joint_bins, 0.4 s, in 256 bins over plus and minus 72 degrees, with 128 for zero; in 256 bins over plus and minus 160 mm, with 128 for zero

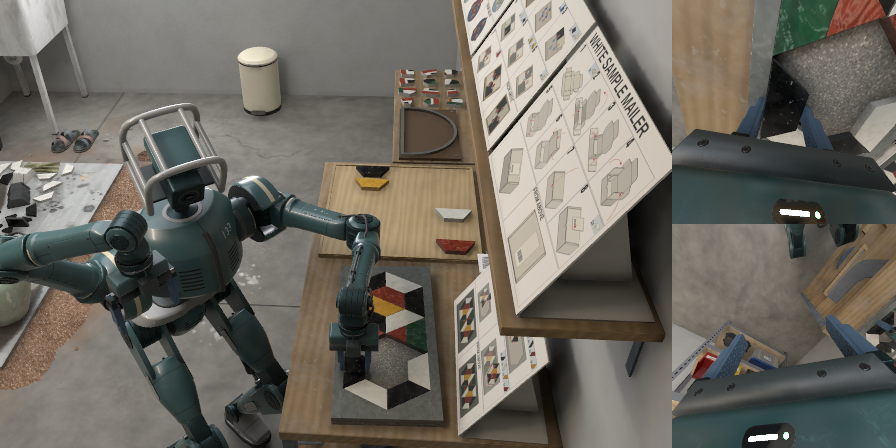R joints -6 137 44 96 -36 108 -142, 320 -266 1161, 0 0 -100, 0 100 0, 110. L joints 92 21 -82 75 90 -99 7, 538 98 880, 0 1 -100, 73 68 1, 48. Torso joints 251. Base. Camera 1299 -648 2130, -58 53 -61, 69 72 -3

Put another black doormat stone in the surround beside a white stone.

128 128 128 128 128 128 128 255 128 128 128 128 128 128 128 90 128 128 128 128
